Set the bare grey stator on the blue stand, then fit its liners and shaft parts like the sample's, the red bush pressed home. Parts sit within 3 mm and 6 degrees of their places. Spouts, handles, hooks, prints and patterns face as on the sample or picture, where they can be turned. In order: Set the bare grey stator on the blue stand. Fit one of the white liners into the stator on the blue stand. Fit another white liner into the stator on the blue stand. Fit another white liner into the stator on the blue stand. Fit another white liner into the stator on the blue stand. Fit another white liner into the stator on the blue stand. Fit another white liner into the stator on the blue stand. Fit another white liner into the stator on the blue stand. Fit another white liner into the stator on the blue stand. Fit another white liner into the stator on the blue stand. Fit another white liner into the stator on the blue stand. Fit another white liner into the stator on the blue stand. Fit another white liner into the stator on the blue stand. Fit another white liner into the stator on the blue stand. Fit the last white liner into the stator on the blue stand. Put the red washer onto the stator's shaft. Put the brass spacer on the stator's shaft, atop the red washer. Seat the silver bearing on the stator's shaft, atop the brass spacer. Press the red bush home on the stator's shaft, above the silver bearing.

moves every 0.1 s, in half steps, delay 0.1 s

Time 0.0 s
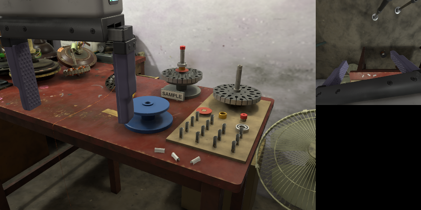C524 R477534313500600501404500529110e429482388

hold
B501498500
B504493500
B508486500
B511479500
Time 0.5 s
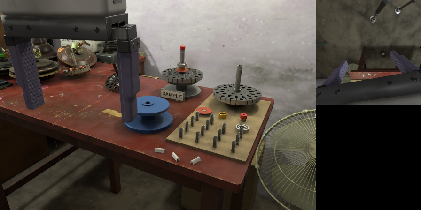C524 R479533313500600501404500529110e430482389

B515472500
B518467499
B520464499
B521461499
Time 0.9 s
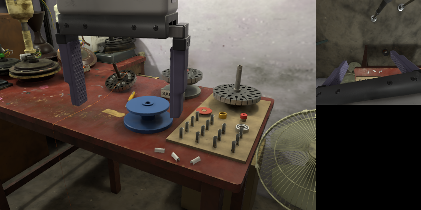C524 R493534316500600501404500529110e442482391

B522460500
B522459500
B521461500
B519463499
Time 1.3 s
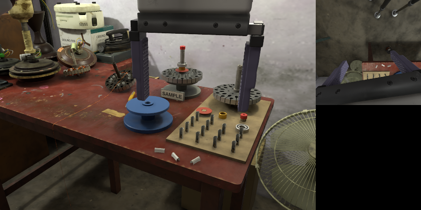C524 R512534320500600500404500529110e461482395

B518467499
B515472500
B512478500
B509484500
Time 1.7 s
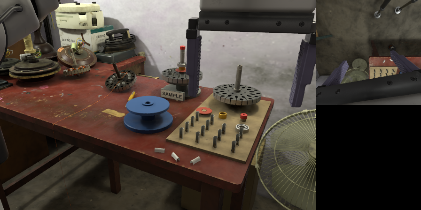C524 R527534323500600500404500529110e478482398

B505491500
hold
hold
hold
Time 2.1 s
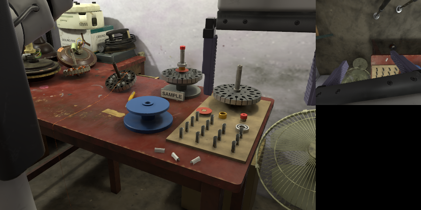C524 R531534324500600500404500529110e483482400

hold
hold
hold
R502502511500496500460
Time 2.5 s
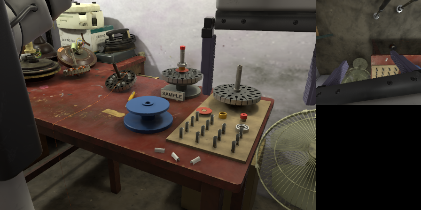C524 R530534324500600501404500529110e483482400

R507504525500492500460
R513508550500484500460
R519510571500476500500
R527512595500468500460
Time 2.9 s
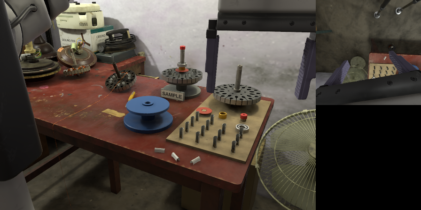C524 R532535331500600500402500521096e479483402

R531514610500464500461
R532516618500462500500
R532516618501460498500
R532516618501460498500
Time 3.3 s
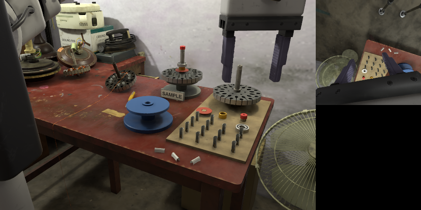C524 R539538354499600500400499494063e468487408

R534514619501460498500
R534514619501462498500
R534514619500462500500
R534514619500460500500
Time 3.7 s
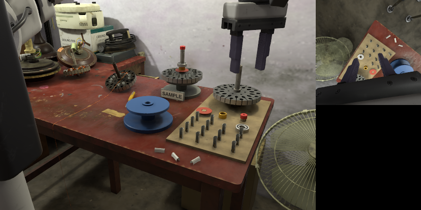C524 R545542380500600500406500465050e461489410

R534514619501460498500
R532514618501460498500
R534514619501460498500
R535514618501460498500
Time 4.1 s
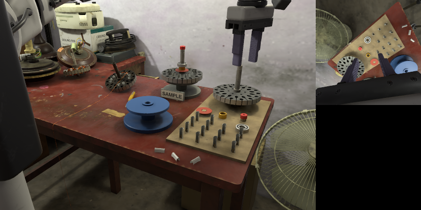C524 R552545405499600499421499439050e461492411

R535514618501462498500
R534514612501464498500
R531514603501466498500
R527514582501472498500
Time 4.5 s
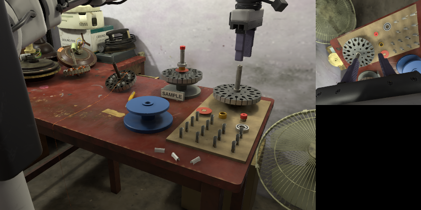C524 R558549430499600499441499420050e469495409

R520512560501480498500
R513508532501488498500
R508504513
hold
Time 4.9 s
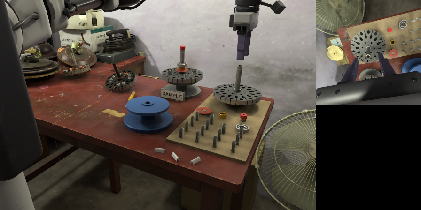C524 R561551441500600499452499412050e478498406

hold
hold
hold
R500510500500500500482
R499522502
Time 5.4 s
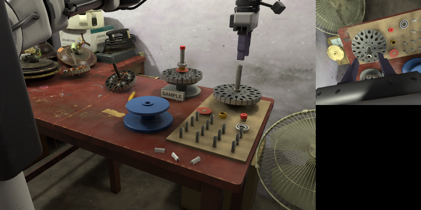C524 R562551441500600500452500412050e478498406

R496538502
R496552502502500501500
R496560502500500503500
R496556502
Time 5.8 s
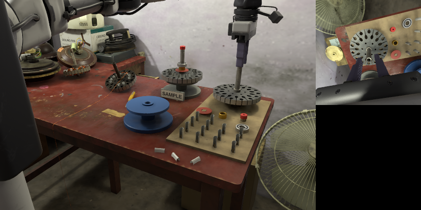C524 R561559441499600500452500413032e477501407

R496544502
R496528502
hold
R500504500
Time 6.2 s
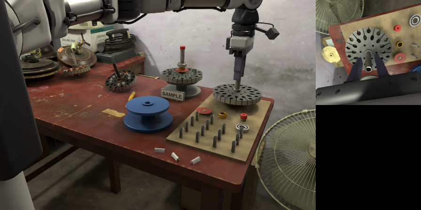C524 R560568442499600500452499413032e477506408

hold
R500500500502500501468
hold
hold
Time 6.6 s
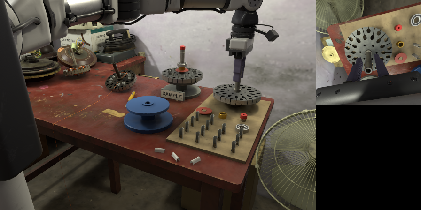C524 R560569442498600500452500413031e477506408

hold
hold
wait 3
R500490500
R500478500
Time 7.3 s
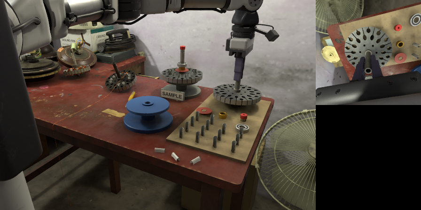C524 R560569442498600500452499413015e477506408

R500454500
R500428497
R490418493
R477420491
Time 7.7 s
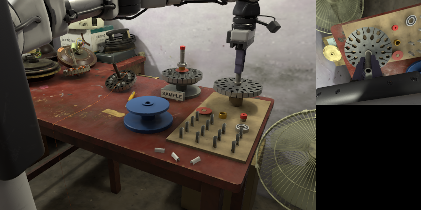C524 R560561441498600500452499413015e477503408

R459444485
R444466478
R423484470
R409488465
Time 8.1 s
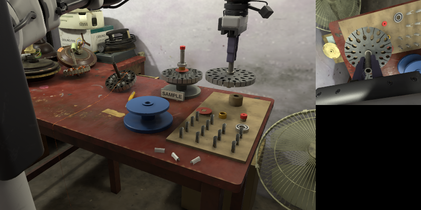C524 R551553438498600501452500412015e467497411

R397490461
R395490460
R395490460
R395490460e394502496
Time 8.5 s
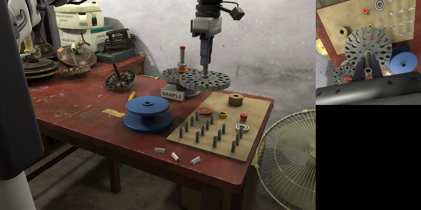C524 R529553430499600501452500412015e443494414

R395490460e391504489
R395492460498500499500e393496480
R400490461e397494474
R407490464e407498471
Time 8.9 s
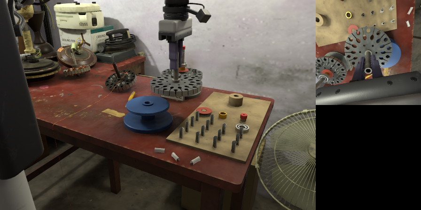C524 R507553422500600501452500412015e420494412

R423490470e424498471
R439492475e437498474
R459492482e457500481
R476496489e474502488
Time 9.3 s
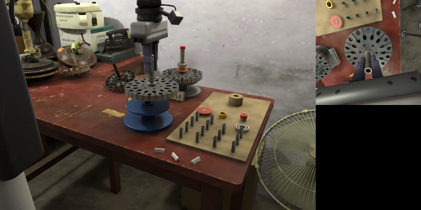C524 R492553416500600500452500412015e403494406

R490498497e489500494
R498500499e500502500
hold
hold
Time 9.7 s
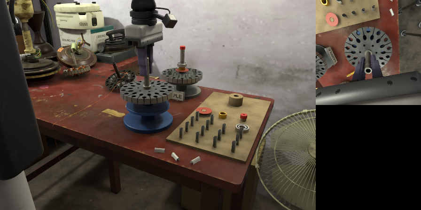C524 R490555415500600500452500412015e400495404

R498488499
hold
hold
R500492500
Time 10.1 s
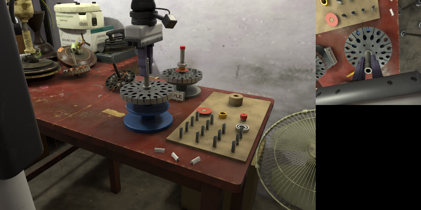C524 R490555415500600500452500412015e400496404

R500496500
R500498500
R498500499
R498500499
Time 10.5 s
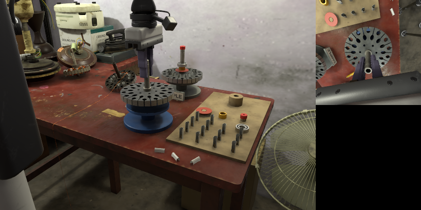C524 R490556416500600500452500413015e400496405

R498498499
R500498500
R500498500
R500498500
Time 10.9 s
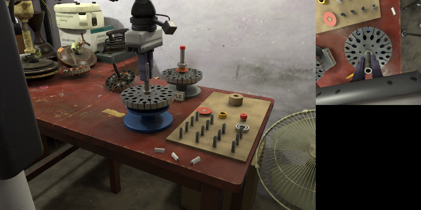C524 R490558416500600500452500413015e400497405

R498498499
R498500499
R498500499
R500498500
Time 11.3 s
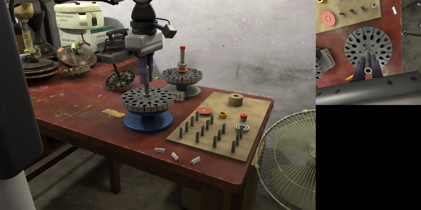C524 R490561416500600500452500413015e400498405

R500498500
R500500500
R498512499500500500531
R498514499
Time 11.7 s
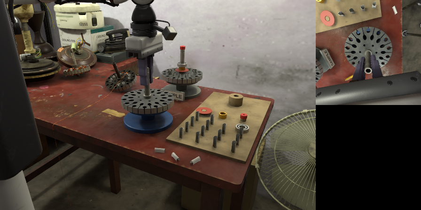C524 R490561416500600500452500413015e400499405

R500500500
hold
hold
hold
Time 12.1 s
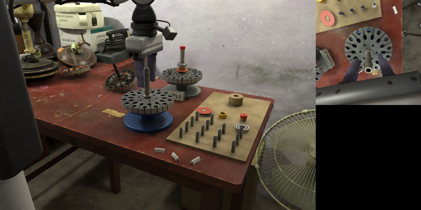C524 R490561416500600500452500413046e400499405

hold
hold
R500492497
R502486494
R512488484
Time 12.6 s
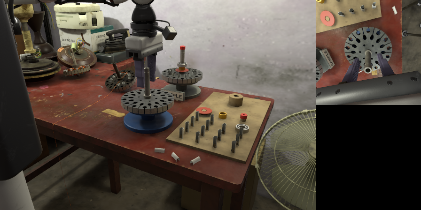C524 R490561415500600500452500413046e400499405

R523496469
R540504453
R552514439500500500476
R564536430
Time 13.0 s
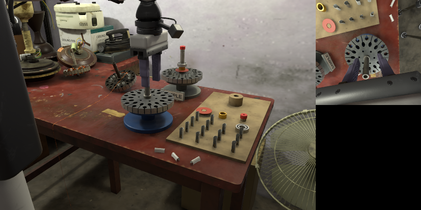C524 R495560409500600500452500413046e404497407

R567556430
R559572437
R547578450500498500500
R532562467
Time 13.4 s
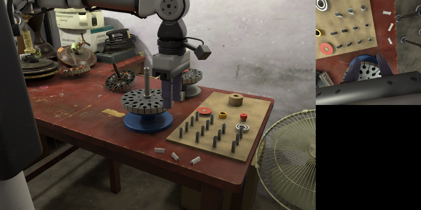C524 R508571395500600500451500413035e420501413

R520538480
R509516492
hold
hold
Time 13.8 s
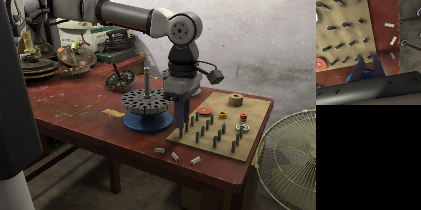C524 R513580390500600501452500412022e428505415

hold
R500512497500502500500e499514502
R498522496500504500487
R500516497
R500506500
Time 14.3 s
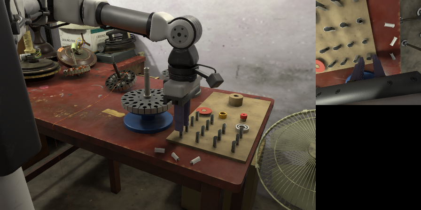C524 R513582389500600501451500413022e427508415

R500500500
hold
hold
hold
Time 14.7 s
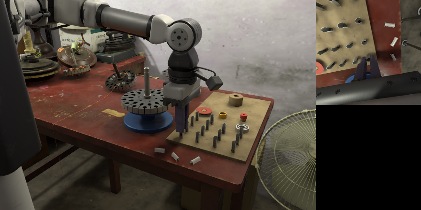C524 R513583389500600501451500413010e428508415

hold
R499486502500498500500
R498468503500494500500
R494442508500480500500
R491422516500464500500
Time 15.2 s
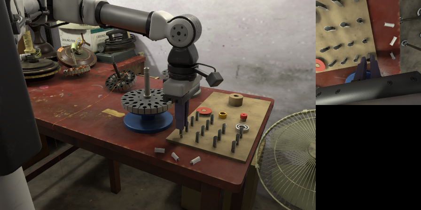C524 R513580390500600501452500412010e427506415

R484426525500442500500
R478444533499422502500
R475470541499408502500
R474488545500402500500
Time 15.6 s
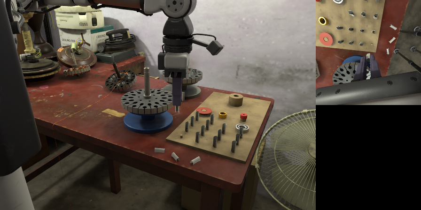C524 R509565395500600500491500400010e421498413

R473500547500400500500e464494488
R472500544500402500500e468496489
R476500539500414500500
R481500533500428500500
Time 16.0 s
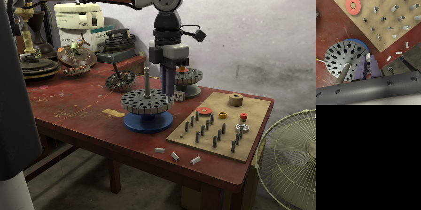C524 R504564404499600500559500420010e414496410

R487504520500450500500
R492504514503470500500
R497504508502486501500
R499502502500496500500
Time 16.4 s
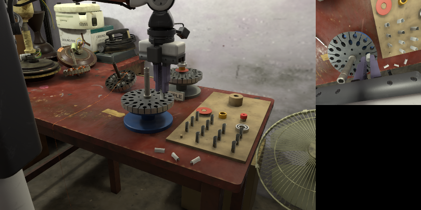C524 R501565409500600500586500449010e411494409

R500504500
R500504500
hold
hold
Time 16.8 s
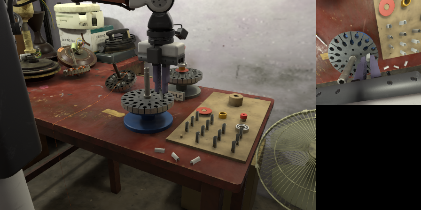C524 R500565410500600500587500450010e411494409

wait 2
R500502500497500500500
R500504500
R500508500
R500510500
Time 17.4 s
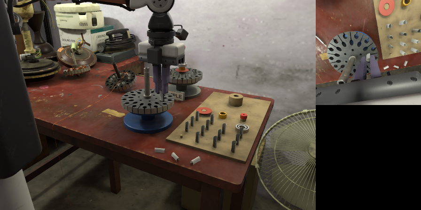C524 R500566410500600499587500450010e411495409

R500510500
R500512500
R500514500
R500514500
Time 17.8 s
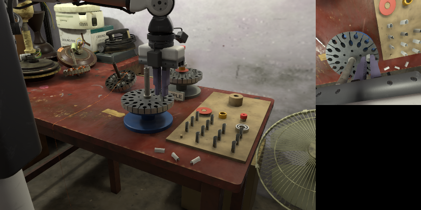C524 R500568410500600499587500450010e411496409

R499514502
R499514502
R499514502500500500512
hold
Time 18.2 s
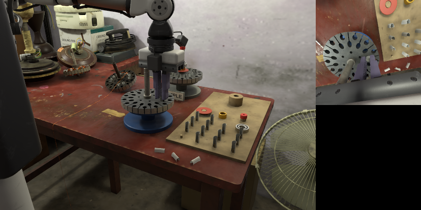C524 R500570410500600499587500450010e411497410

hold
R500500500
hold
hold
